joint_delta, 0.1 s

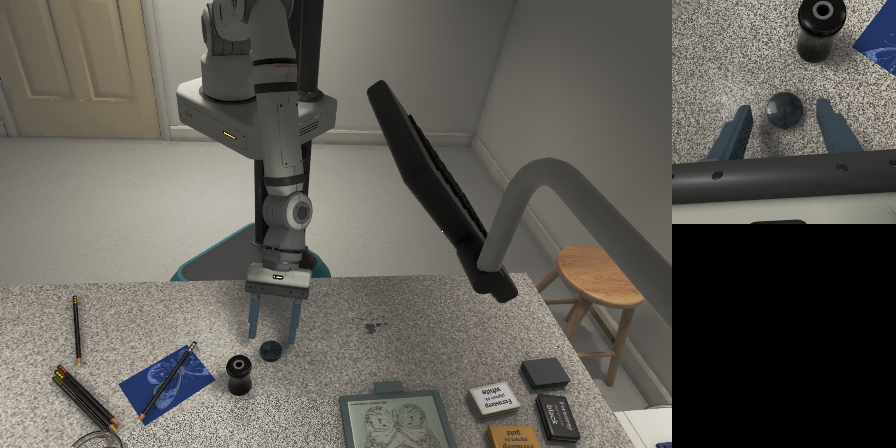R joints -58 59 94 63 -16 -42, 471 545 790, 50 32 -80, 55 -84 0, 60. Torso joints 543. Camera 869 914 1481, -66 -43 -62, -61 79 10

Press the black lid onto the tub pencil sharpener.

R503518479506503490494
